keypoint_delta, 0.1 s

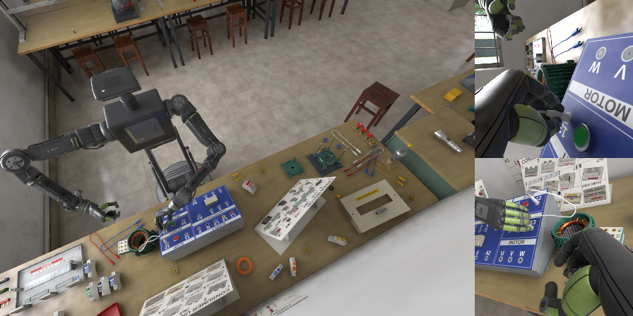R -662 1086 346, 78 50 38, 46 -4 -89, 12, tips 17 28 106, 17 66 107, 7 44 74, -10 40 66, -21 39 60. L -421 1112 262, -11 71 -70, 99 0 -16, 0, tips 13 -44 122, 23 -61 126, 3 -52 125, -13 -49 122, -28 -51 109. Base. Camera 2018, -4 86 51, 100 4 0

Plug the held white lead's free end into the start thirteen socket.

R500501498498500505502500497i500500500m500500500r500500500l500500500 L497499501503502501503503501t505486494i498517494m501505498r500500500l500500500 B500500500
